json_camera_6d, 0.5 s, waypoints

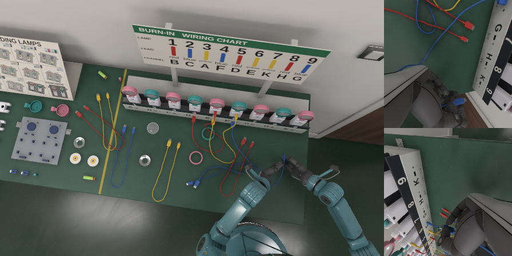R 373 115 1240, -71 -70 2, -13 16 98, 1, tips 18 35 106, 18 58 108, 7 44 67. L 359 140 1232, 80 -58 17, 4 -24 -97, 9, tips 17 -30 106, 18 -64 108, 6 -43 74. Base. Camera 1357, 1 -24 -97
{"right": {"position": [0.373, 0.115, 1.240], "rotation": [0.690, -0.695, 0.203, -0.128, 0.159, 0.979], "gripper": 0.001, "thumb": [0.018, 0.035, 0.106], "index": [0.018, 0.058, 0.108], "middle": [0.007, 0.044, 0.067]}, "left": {"position": [0.359, 0.140, 1.232], "rotation": [-0.601, -0.781, 0.172, 0.036, -0.241, -0.970], "gripper": 0.009, "thumb": [0.017, -0.030, 0.106], "index": [0.018, -0.064, 0.108], "middle": [0.006, -0.043, 0.074]}, "base": [0.000, 0.000, 0.000]}

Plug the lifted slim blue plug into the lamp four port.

{"right": {"position": [0.373, 0.115, 1.240], "rotation": [0.690, -0.695, 0.202, -0.127, 0.158, 0.979], "gripper": 0.000, "thumb": [0.018, 0.037, 0.105], "index": [0.019, 0.055, 0.106], "middle": [0.007, 0.044, 0.068]}, "left": {"position": [0.362, 0.137, 1.233], "rotation": [-0.596, -0.791, 0.140, 0.074, -0.228, -0.971], "gripper": 0.009, "thumb": [0.017, -0.029, 0.106], "index": [0.018, -0.064, 0.108], "middle": [0.006, -0.043, 0.074]}, "base": [0.000, 0.000, 0.000]}
